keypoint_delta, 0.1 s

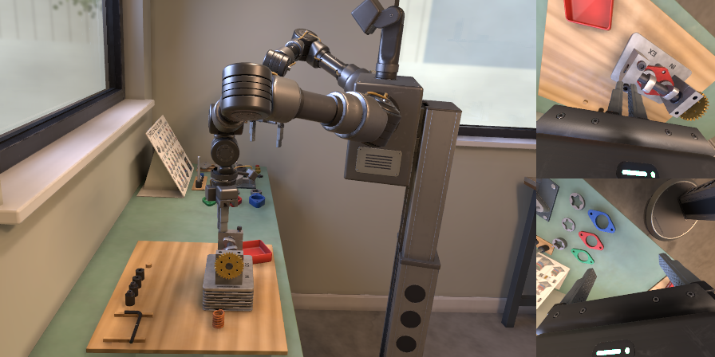R 13 387 1688, 0 100 0, 81 0 -59, 110. L -92 498 1141, 0 100 1, 35 0 -94, 11. Base. Camera 1533, 2 30 95, 100 -6 0

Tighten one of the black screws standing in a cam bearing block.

R500500500 L500500500503500491496500509 B500500500
